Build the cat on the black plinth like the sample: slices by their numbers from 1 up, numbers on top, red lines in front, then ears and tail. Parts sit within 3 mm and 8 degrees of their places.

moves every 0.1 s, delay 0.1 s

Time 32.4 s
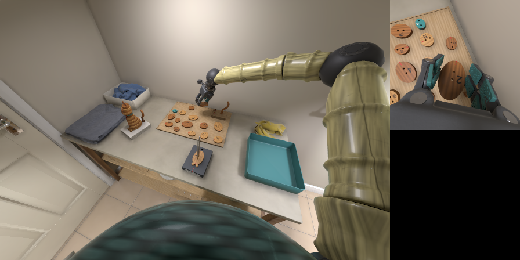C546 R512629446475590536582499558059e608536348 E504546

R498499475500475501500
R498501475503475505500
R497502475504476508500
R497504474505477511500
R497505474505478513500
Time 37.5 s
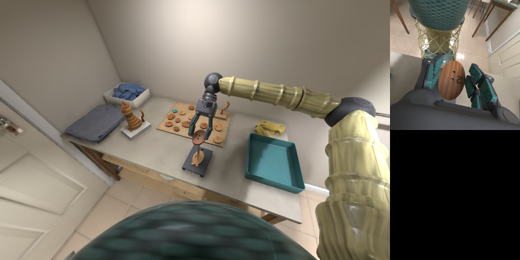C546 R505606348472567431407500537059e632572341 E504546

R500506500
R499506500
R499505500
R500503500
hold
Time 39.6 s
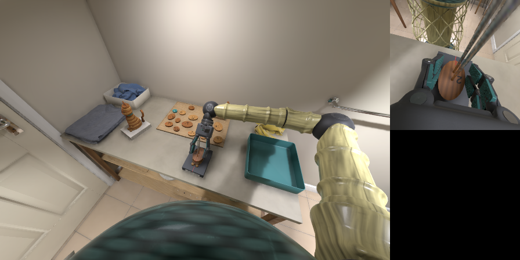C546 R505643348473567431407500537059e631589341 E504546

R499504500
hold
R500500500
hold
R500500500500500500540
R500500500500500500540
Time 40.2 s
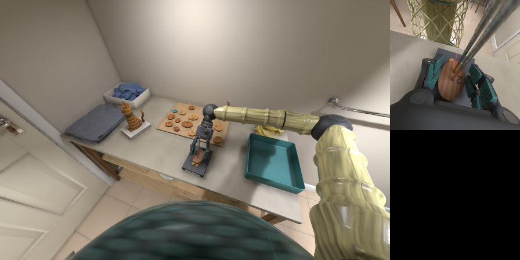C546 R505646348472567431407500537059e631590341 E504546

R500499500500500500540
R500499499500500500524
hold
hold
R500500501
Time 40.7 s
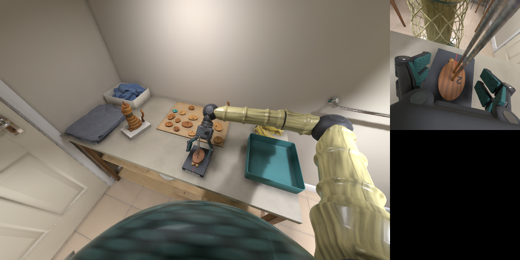C546 R505646348472567431407500537103e631590341 E504546

R501498505
R503495509
R507491517
R510488524
R511486528
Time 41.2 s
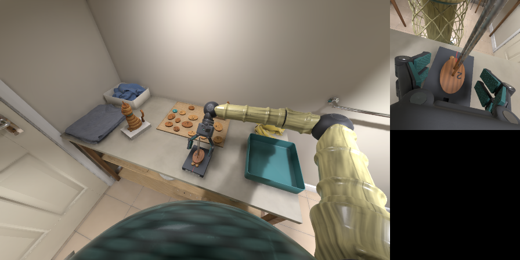C546 R507644352472567431407500537103e631589341 E504546

R511485530500501500500e498495502
R514485534500506500500
R517487537500511500500
R520491540500519500500
R520496541500524500500
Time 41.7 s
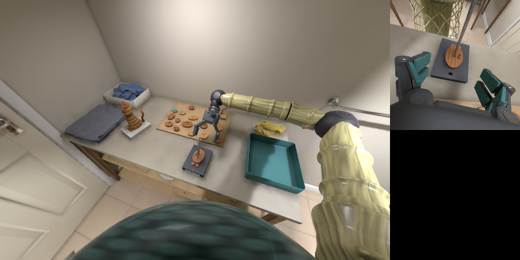C546 R515636370466567434411500545103e633585340 E504546

R522500540501527500500
R522503539501528500500
R522505538500527500500
R521507538500527500500
R522510537501528500500
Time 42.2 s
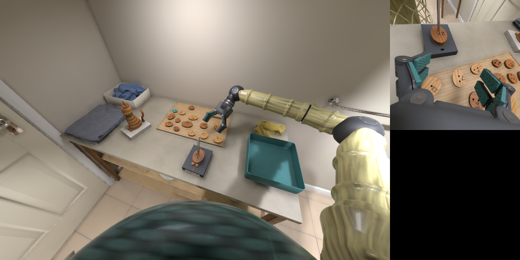C546 R526636392439567457442500582103e644585331 E504546

R522512536501527500500
R520513532500524500500
R516513527500520500500
R511511519501513500500
R506508511501507500500
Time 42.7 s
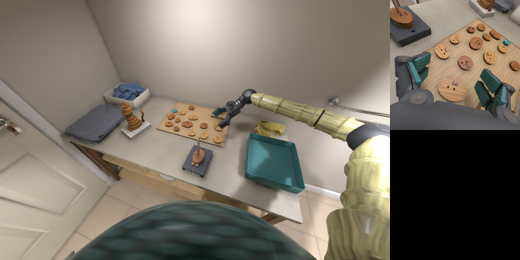C546 R537642410427567487484501599103e652586323 E504546

R502505505501504500500
hold
R498500499
hold
hold
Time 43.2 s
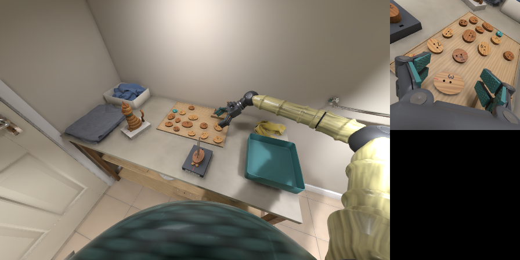C546 R539644414426567493491500600103e653587323 E504546

hold
hold
R499499500
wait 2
R499500499
hold
R500502500
R500506500
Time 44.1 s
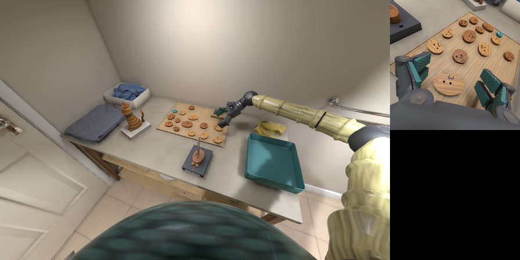C546 R538644413426567493491500600103e653587323 E504546

R499514499
R499521499
R500521500
R500516501
R499509500
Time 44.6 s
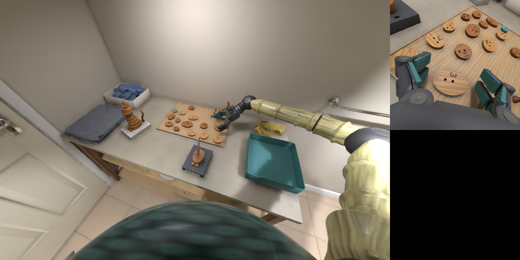C546 R538652413426567493491500600103e652590323 E504546

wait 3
R500500500
hold
R500500500
hold
hold
R500500500500500500460
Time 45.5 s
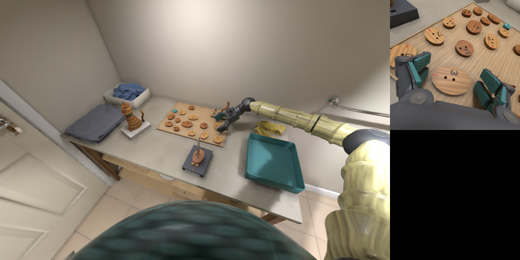C546 R538655413426567493491500600103e652591323 E504546

R500500500500500500460
R499499500500500499460
R499499500500500499460
R499499500500500500490
R500500500500500500490
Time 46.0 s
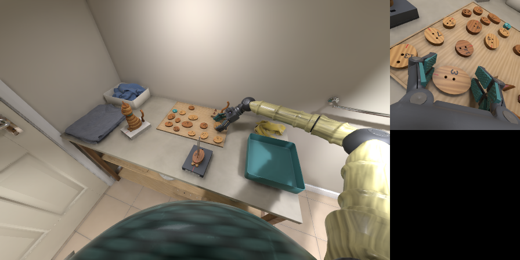C546 R538655414426567493491500600085e652591323 E504546

R500497500500500500490
R499492499
R499483499
R499472500500501499500
R499461499500501497500
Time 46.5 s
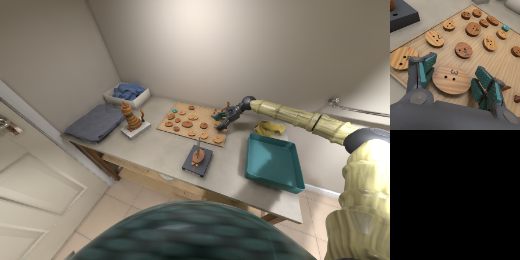C546 R538651413426567493491500600085e652589323 E504546

R498452497500501495500
R497448494500502493500
R495447491500503491500
R493448487500504488500
R490450482500505486500e497459500
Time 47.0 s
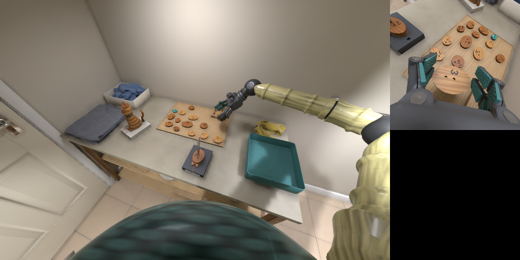C546 R537626411433574497495500600085e654573322 E504546

R488453476500506486500e496456498
R485459471499507485500e493455499
R482464466499508487500
R477472461499509490500
R475480457499510495500
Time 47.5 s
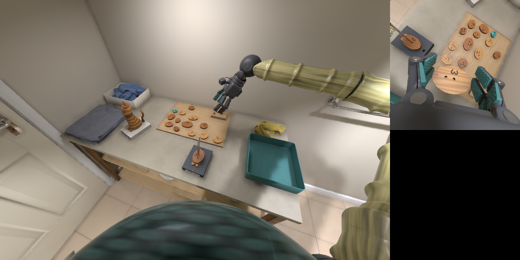C546 R531602397454589504508500600085e652550321 E504546

R474488455499510501500
R473495454501509508500
R473501453503508514500
R473506454504508517500e519513482
R473510455505508518500e518517484
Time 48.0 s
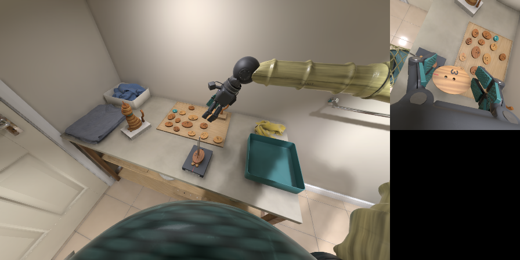C546 R517597373451586514527499596085e654541315 E504546

R476512459505506517500e513517488
R479512464505504514500e510516493
R485510473503503510500e506513497
R490508483501502506500e503511500
R494505491501500503500
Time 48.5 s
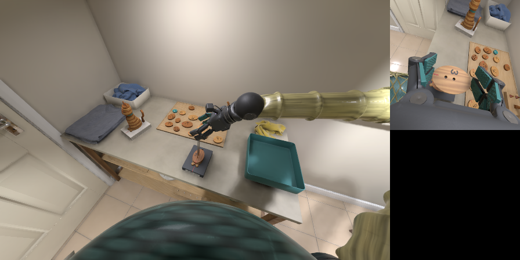C546 R505602352433569528538500593085e660548310 E504546

hold
hold
hold
hold
R500502499
R500503499
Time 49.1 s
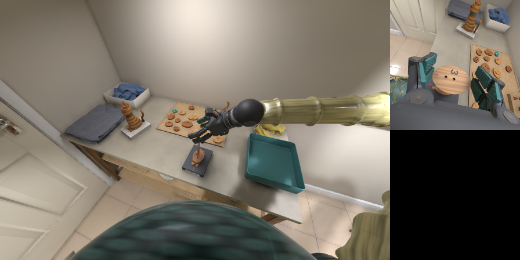C546 R504603350431567528538500593085e661550310 E504546

R500504500
R500505500
R500506500
R500506500
R499505500
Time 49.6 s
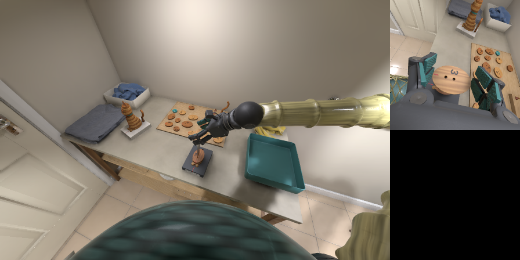C546 R504606349431567528538500593085e661551311 E504546

R499505500
R500506500
R500506499
R500505499
R499505500
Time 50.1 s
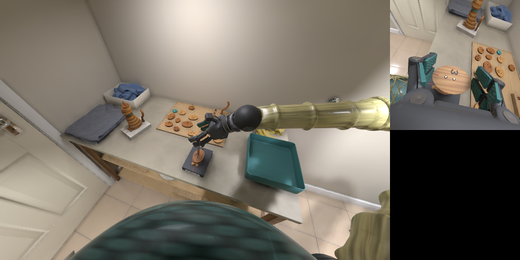C546 R504609349431567528538500593085e661553311 E504546

R499504500
hold
R500500500
hold
hold
R500503500
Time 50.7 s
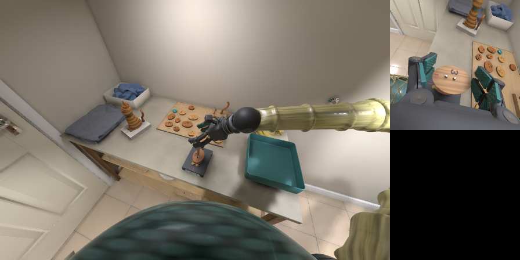C546 R504611349431567528538500593085e661554312 E504546

R500507500
R499515500
R499523500
R500530500e500522505
R500535500e501526505
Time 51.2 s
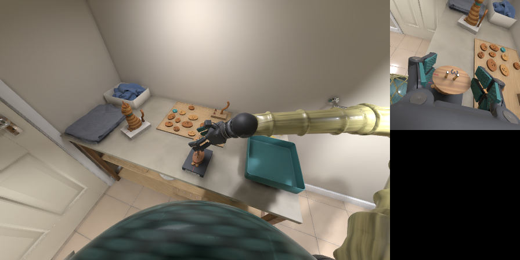C546 R504619350431567528538500593085e660558313 E504546

R500537500e499528505
R499537499
R500534499
R500531499
R500523500
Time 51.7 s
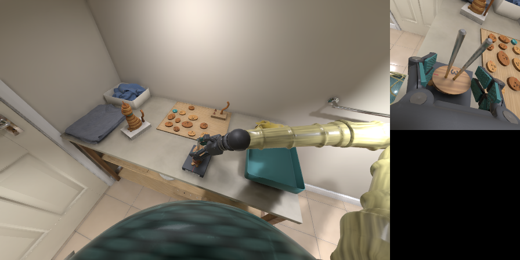C546 R504638349431567528538500593085e660572315 E504546

R500514500
R500507500
hold
hold
R499500500500500500518
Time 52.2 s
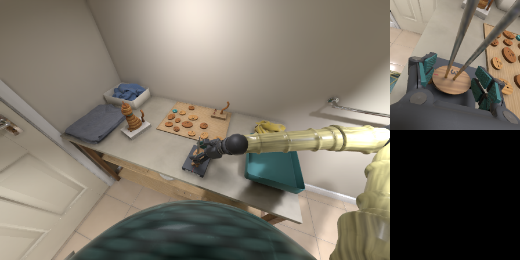C546 R504644350431567528538500593085e659577316 E504546

hold
hold
hold
hold
R500495499
R500488500
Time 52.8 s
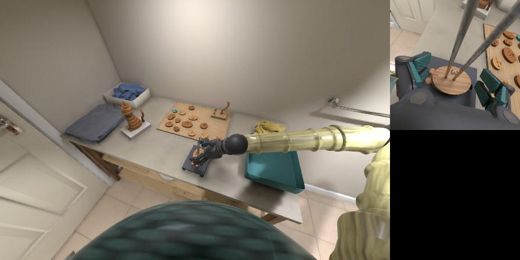C546 R504644350431567528538500593103e659577316 E504546

R500480500
R499474500e501484498
R499469500
R499466500
R499464500
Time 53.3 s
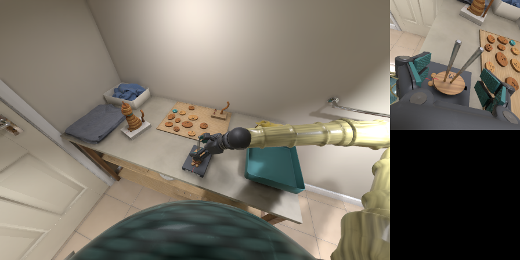C546 R504633349431567528538500593103e660569315 E504546

R499464500
R500464500e500478494
R500464500
R499462502
R497459506500499499500
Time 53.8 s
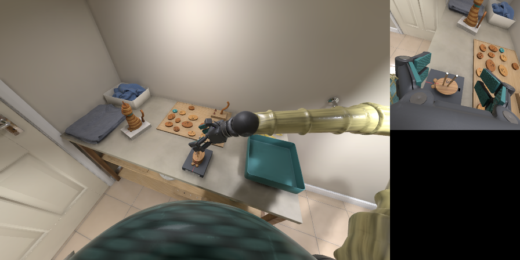C546 R504613349431567528538500593103e661556312 E504546

R493464520499497498500e490476505
R489474536499496498500e484484515
R487487548499495498500e479492523
R486497552499495497500e477500528
R486506552499496497500
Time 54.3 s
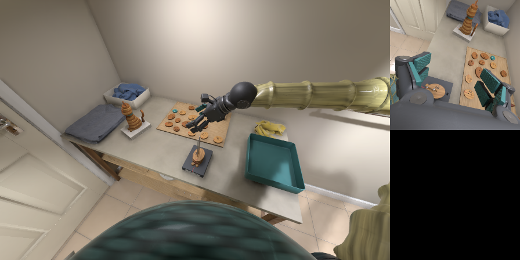C546 R500597364432569523532500595103e654545317 E504546

R486512551499496497500
R486518550500496498500
R486523548500497498500
R487529545500498498500
R488533543500498498500
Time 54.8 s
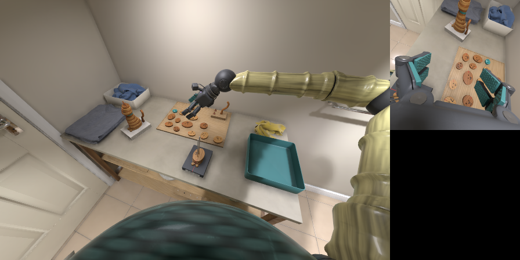C546 R492604391434573516524501597103e640550333 E504546

R490537539501498498500
R491541536501498498500
R492544531500498498500
R493547526500499498500
R495545520501499499500
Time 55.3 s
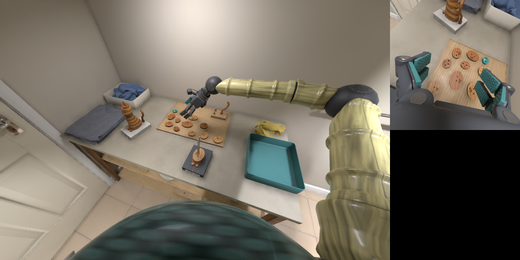C546 R486624412436576512519501598103e626563345 E504546

R496540515
R498530509501500499500
R499520504
R500510502
hold
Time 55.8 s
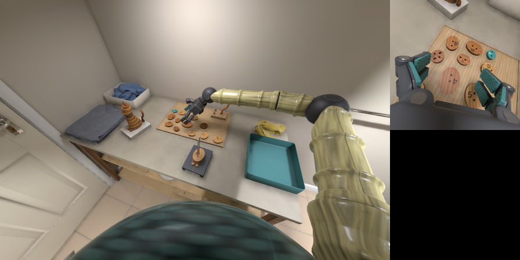C546 R484643419437577511517500598103e620574349 E504546

hold
hold
hold
R499504499500500500473
R500510499
R500518500
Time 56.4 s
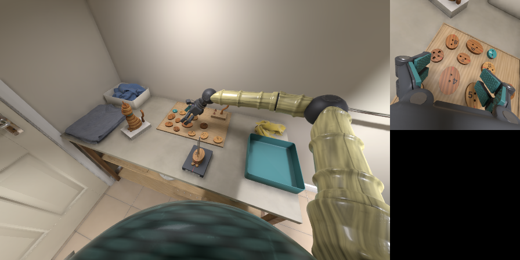C546 R484644419437577511518500598102e620575349 E504546

R500522500
R499520500
R500513500
R500506500
hold
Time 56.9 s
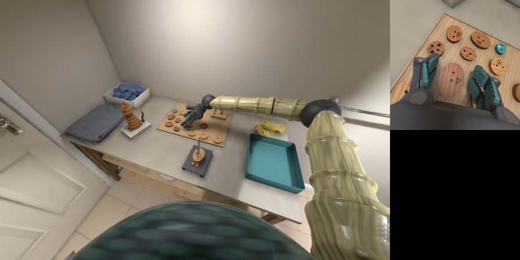C546 R484654419437577511517500598076e619580349 E504546

hold
hold
R500499500500500500460
R500499500500500500460
R500500500500500500460
R499500499500500500460
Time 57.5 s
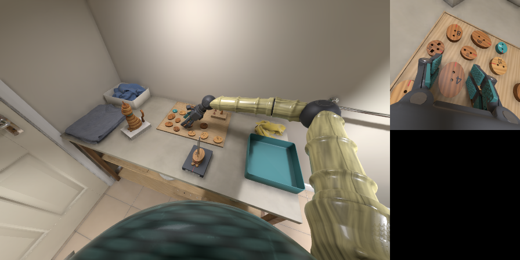C546 R484654419437577511518500598057e619580349 E504546

R499500499500500500490
R500500500500500500490
R500497500500500500490
R500492500
R499482500
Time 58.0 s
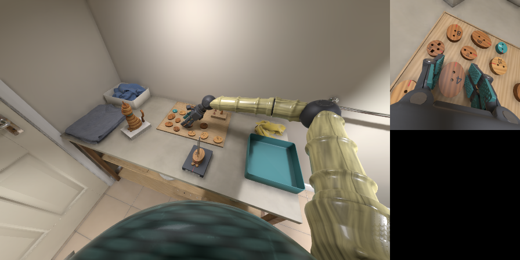C546 R484654419437576511518500598057e619580349 E504546

R499471499500499500500
R500460498500497500500
R501453496500494500500
R502447493500492500500
R503447489499490499500
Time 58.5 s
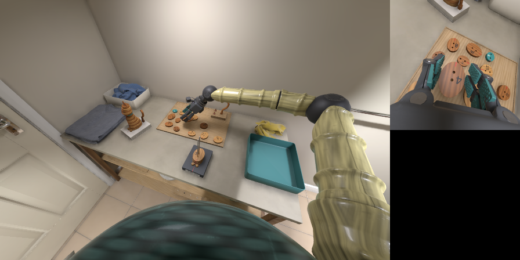C546 R484636418436576509513499599057e621572348 E504546

R503447484499487500500
R504450479499484500500
R507454473500481500500
R509458467500478500500
R510465460499475500500
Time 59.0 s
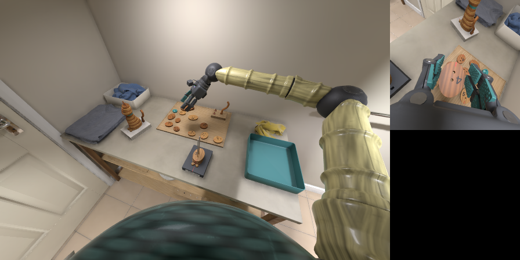C546 R487609408436577493488499599057e624564346 E504546

R511472455499473500500
R512481452499472500500
R513488450499471500500
R514496448499471499500
R515502447499472499500
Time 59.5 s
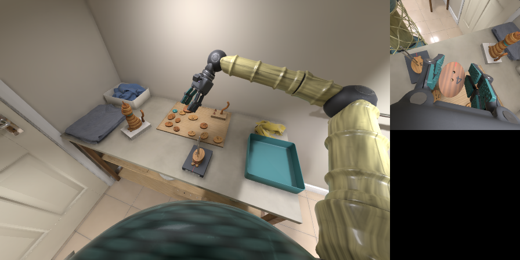C546 R494595384447577464442499582057e627563344 E504546

R515507447498474499500
R515511447498476500500e505514498
R513514452499479500500
R511514459499484499500
R508512470499489499500
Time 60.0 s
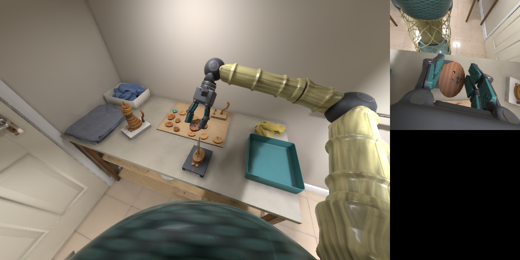C546 R502599356469577444412499548057e630568342 E504546

R505509480499494500500
R503505489500497500500
R501502496
hold
hold
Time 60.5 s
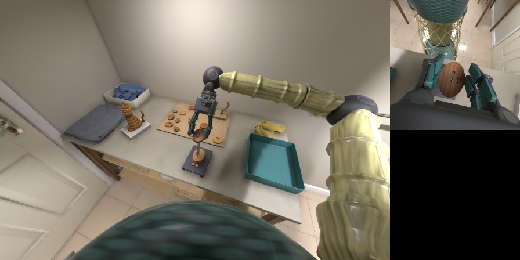C546 R505603347476577441407500538057e632570341 E504546

hold
R500501500
R499502500500499500500
R499503500
R500505500
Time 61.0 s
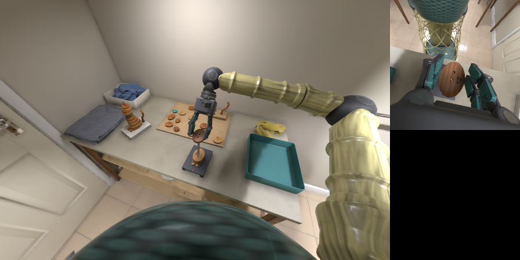C546 R505604347476577441407500537057e632570341 E504546

R500505500
R500505500
R499505500
R499506500
R500506500
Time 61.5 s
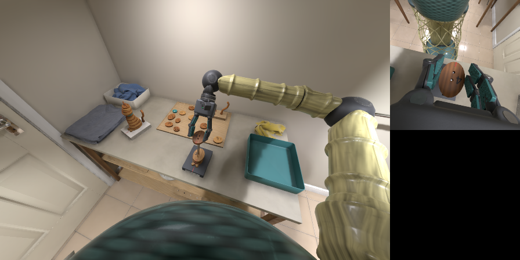C546 R505607347476577440407500537057e632571342 E504546

R500505500
R500505500
R499505499
R499505499
R500504500
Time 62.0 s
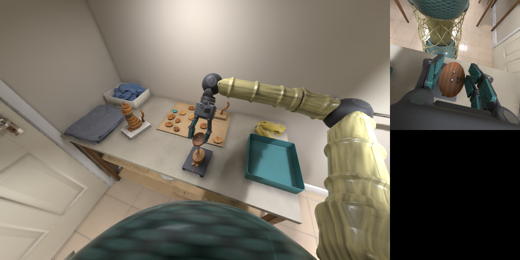C546 R505610347476577440407500537057e632573341 E504546

hold
hold
R500503500
R499508500
R499516500
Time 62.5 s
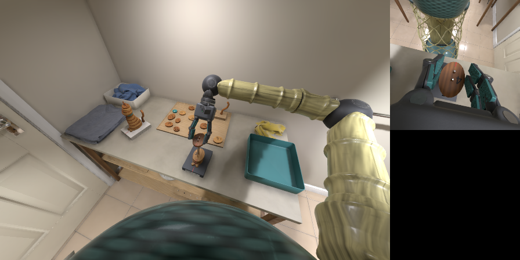C546 R505612347476577441407500537057e632574341 E504546

R500523500
R500530500
R500533500
R500535499e500520499
R499534499
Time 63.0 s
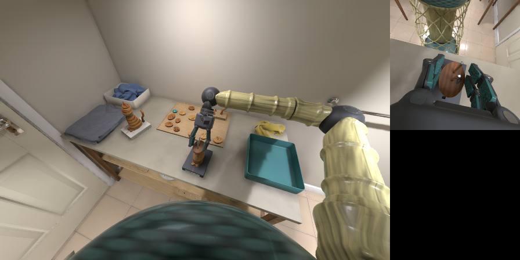C546 R505627347476576440407500537057e632580341 E504546

R499531500
R500525500
R500518500
R500511500
hold
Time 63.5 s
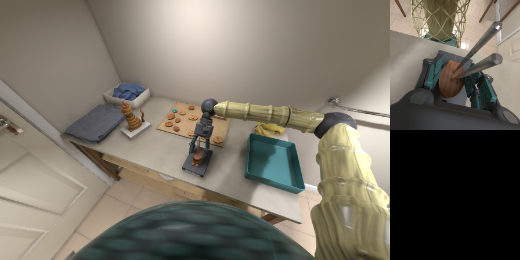C546 R505640347476577440407500537057e632588341 E504546

hold
R499500500
hold
hold
R500500500500500500518
hold
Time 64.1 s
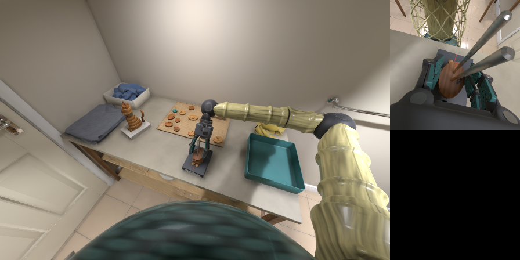C546 R505641347476577440407500537057e632588341 E504546

hold
hold
hold
R501498504
R504495510
